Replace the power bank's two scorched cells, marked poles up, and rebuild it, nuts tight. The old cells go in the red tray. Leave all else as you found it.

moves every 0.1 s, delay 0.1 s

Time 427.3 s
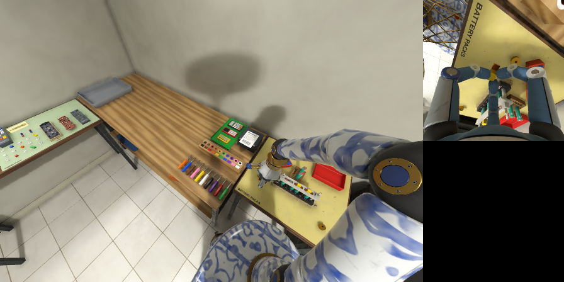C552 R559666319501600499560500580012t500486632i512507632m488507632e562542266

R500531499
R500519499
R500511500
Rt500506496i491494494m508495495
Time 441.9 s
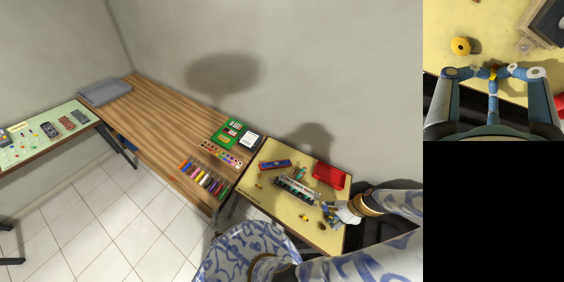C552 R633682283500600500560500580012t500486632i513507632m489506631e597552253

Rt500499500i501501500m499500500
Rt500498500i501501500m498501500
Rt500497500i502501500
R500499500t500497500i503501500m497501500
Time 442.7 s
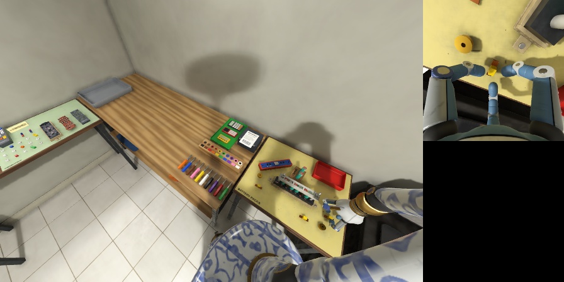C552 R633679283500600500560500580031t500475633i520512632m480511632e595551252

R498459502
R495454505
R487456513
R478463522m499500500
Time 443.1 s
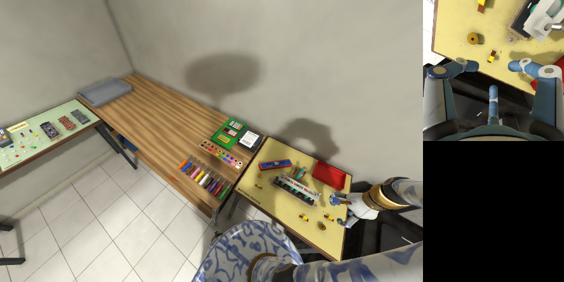C552 R631660285501600500560500580057t500464639i532518638m469518639e585544247

R471476530
R467488534
R464496536
R464499537
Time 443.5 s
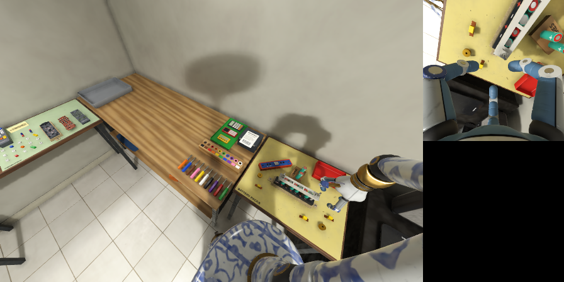C552 R618651297501600500560500580057t500464639i532518638m468518639e576540248

R464502536
R466506534
R474514526
R484521516501500501500
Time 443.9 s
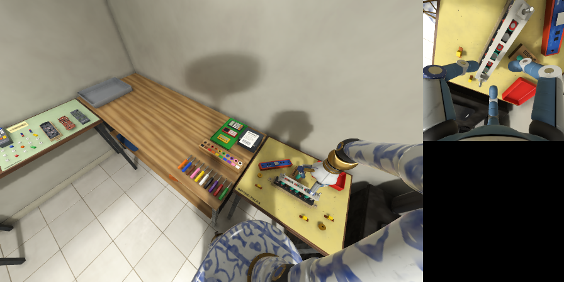C552 R605652310501600499560500580057t500464639i532518638m468518639e573540254

R493520507
R498513502
R500506500
hold
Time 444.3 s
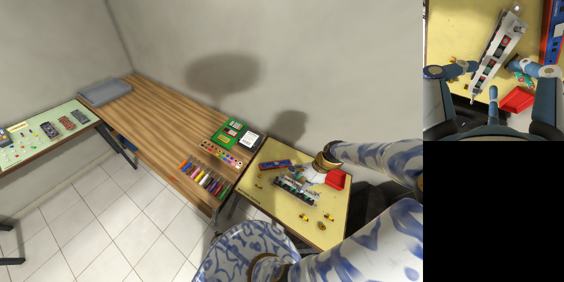C552 R601660314500600500560500580057t500464639i532518638m468518639e575543259

hold
hold
hold
R500505500
R500509500500499500500
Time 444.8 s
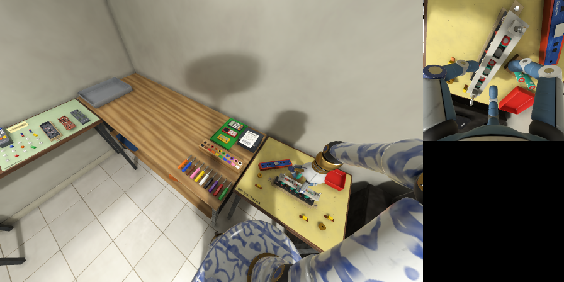C552 R601660314500600500560500580057t500464639i532518638m468518639e575543259

R501510500
R501508500
hold
hold
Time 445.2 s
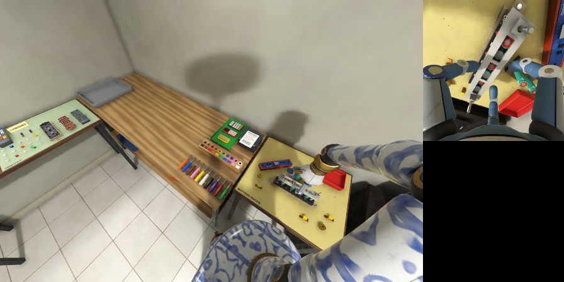C552 R601664314500600500559500581057t500464639i532518638m468518639e577544261

hold
R499501500t500501498i498499497m502499497
R500503500t500508494i493496494m507496494
R500504500t500508497i499499500m501500500
R500504500t500503499i497498500m503498500
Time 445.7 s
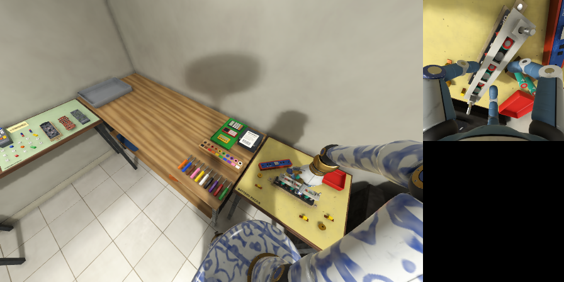C552 R601665314500600500559500581055t500464637i530518637m469518637e577545262

Rt500503499i494497499m506497499
Rt500505498i491494496m509494496
Ri493495497
Rt500509494i492494493m508494493
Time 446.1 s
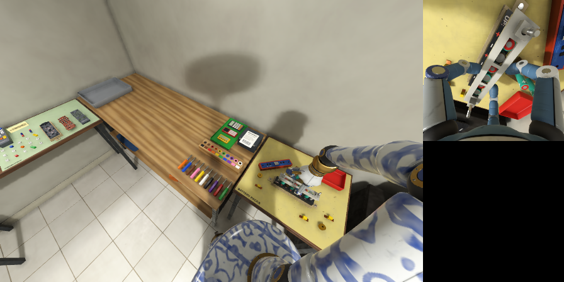C552 R601666314500600500559500581043t500469635i524515635m476515635e578545262

R500500500t500511493i493494494m506495494
Ri495494495
Rt500509496i497494498m503495498
Rm502494498
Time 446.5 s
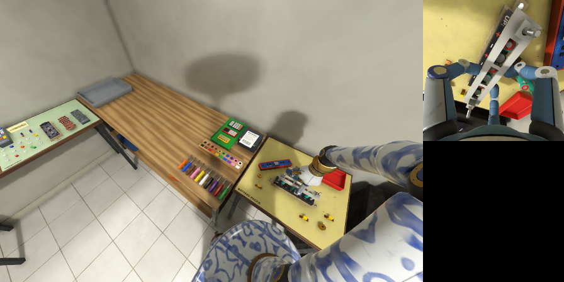C552 R601666314500600500559500581038t500469633i521514631m479514631e578545262

R500499500
R500494500
R500489500500501500500i498493497
R500481500
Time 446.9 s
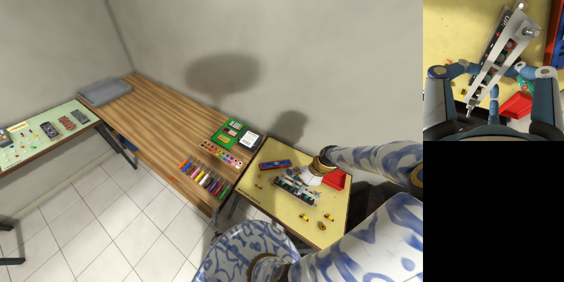C552 R601665314500600500559500581039t500469633i521514632m479514631e577545262

R500476500i494495496m506495496
R500472500
R503472499
R514475498
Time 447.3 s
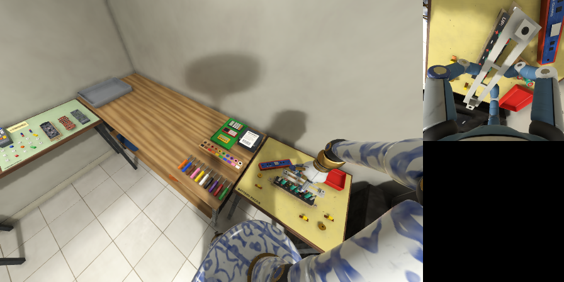C552 R601656314500600500560500580038t500469633i521514631m480515631e573542257

R528480497
R542488496i496494498m504494498e518505497
R550496495
R553502495
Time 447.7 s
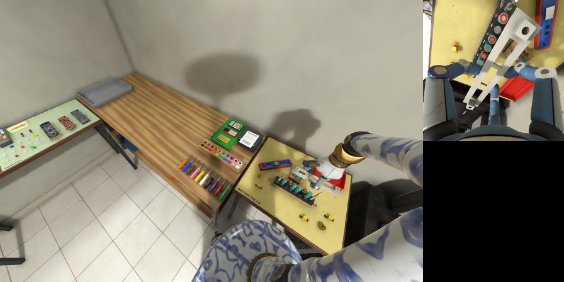C552 R611647313500600500560500580037t500470633i520514631m480515630e576541254

R552506495500500499500
R547516495
R540529495
R527541498
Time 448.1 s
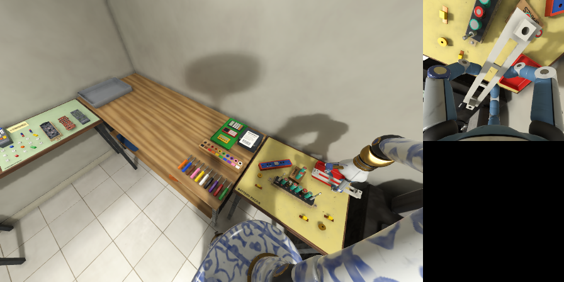C552 R633650311499600500560500580037t500469633i520514631m480514631e588548257

R515549499
R505551500
R501549500
R499540500
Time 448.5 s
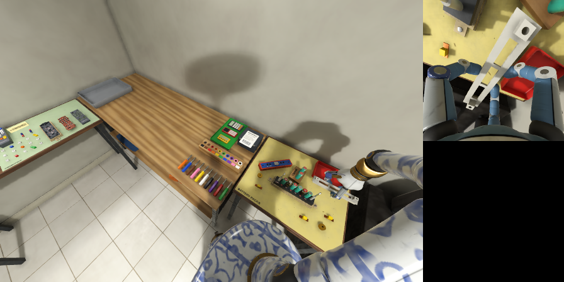C552 R641669311499600500560500580037t500469633i520514631m480514631e598558262

R498528500
R499517500
R500509499
R500503500
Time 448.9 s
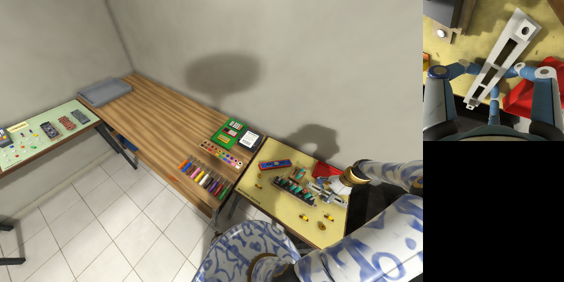C552 R641682311500600500560500580037t500469633i520514631m480514631e602564266

hold
R500500500
hold
Rt500507497i497496498m503496498
R500499500t500502499i499499499m501499499
R500498500t500499501i501500500m499500500
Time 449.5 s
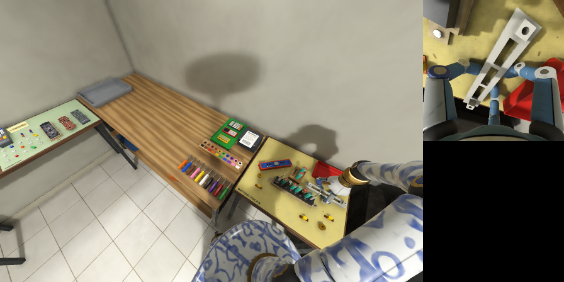C552 R641684311500600500560500580037t500469633i520515631m480515631e602564266

R500498500i501500500m499500500
R500496500t500499502i502501500m498501500
R500491500t500498504i502501500m498501500
R500485500t500495506i507503504m493503504
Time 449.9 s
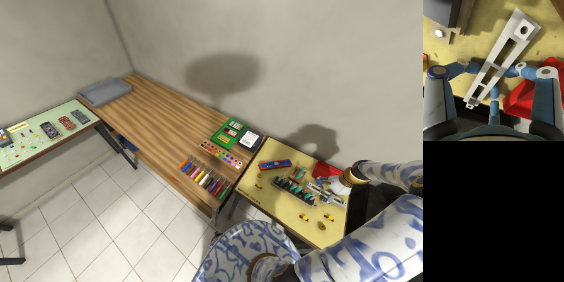C552 R641683311500600500560500580041t500467635i521516631m479516631e602564266

R500481500t500494506i509503507m491503507
R500479500t500497502i508502506m492502506
R500483500t500501498
R499489500t500501498i502500501m498500501
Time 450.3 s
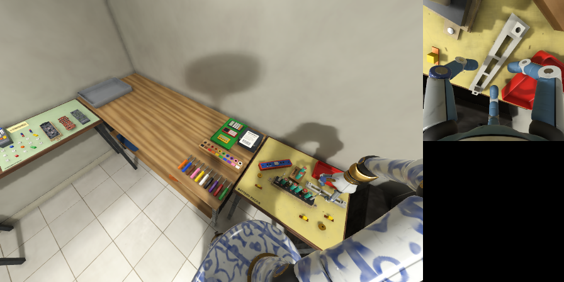C552 R641674311500600500560500580057t500462641i530519638m470519638e599560264

R500495500t500501499
hold
R500500500i501500500
hold
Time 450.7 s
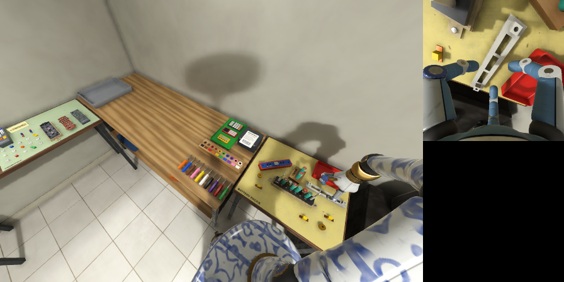C552 R641673311500600500560500580057t500463639i531518638m469518638e598559263

Rt500499506i491494504m509494504
Rt500504506
Rt500504505i490494504m510494504
Rt500503502i490494503m510494503
Rt500500501i490494502m510494502
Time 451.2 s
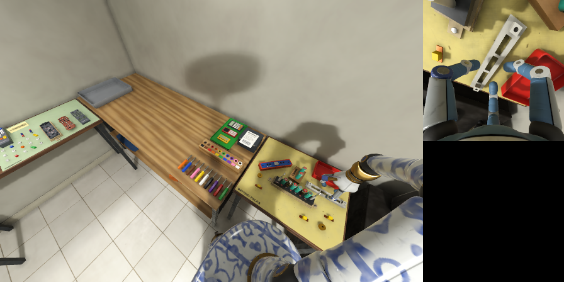C552 R641673311500600500560500580043t500466645i524513642m476513642e598559263

Rt500498501i490494502m510494502
Ri489494501m510494501
Ri493496502m507496502
Ri496498501m504498501
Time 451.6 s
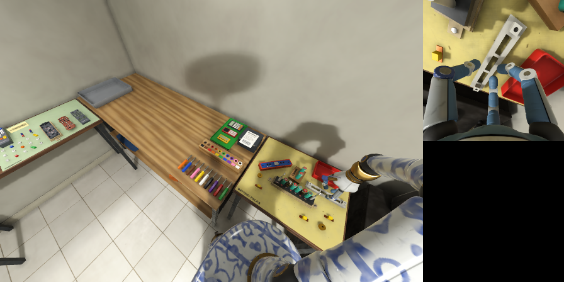C552 R641673311500600500560500580028t500465646i514508645m486508645e598559263

hold
hold
R500490500
R500479500
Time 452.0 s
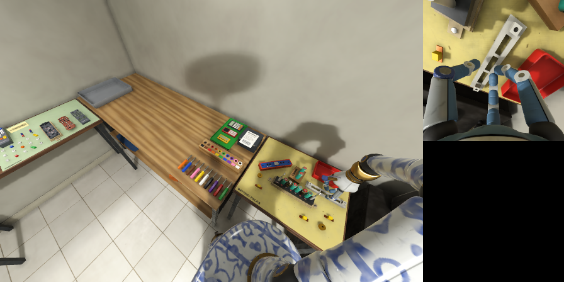C552 R641673311500600500560500580021t500465646i509505647m491505647e598559263

R499466500
R495457500
R484454499
R472459499
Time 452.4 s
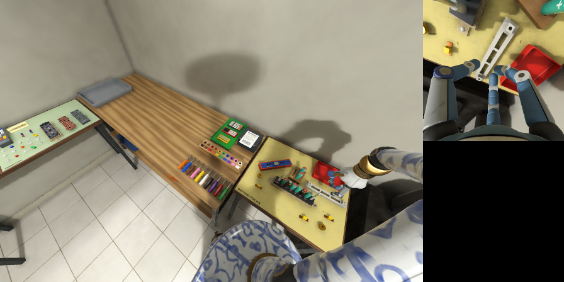C552 R640660311500600500560499580021t500465646i509505647m491505647e593553260

R459473499
R450487499
R447500498
R450510498
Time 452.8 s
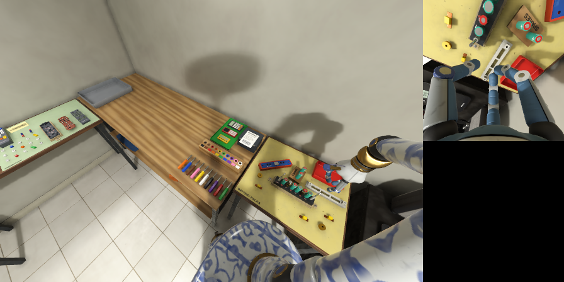C552 R624648310501600500560499580021t500465646i509505647m491505647e581543255

R464521499
R479527500e505504505
R490524500
R497515499
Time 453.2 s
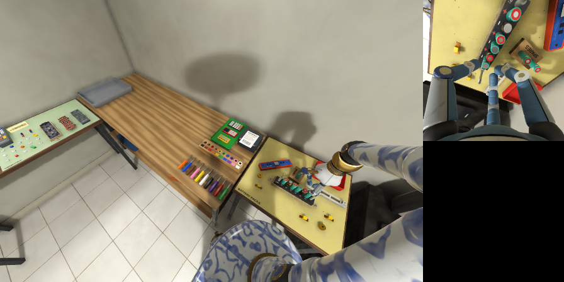C552 R609654309501600500560500580021t500465646i509505647m491505647e576542255

R499507500
hold
hold
hold
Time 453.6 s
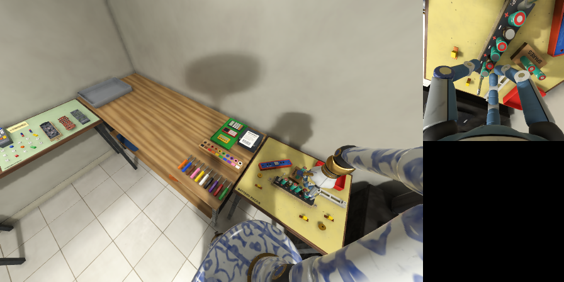C552 R608659309500600500560500580021t500465646i509505647m491505647e577543256

hold
R501506501
R501512502
R501516501
R500514500
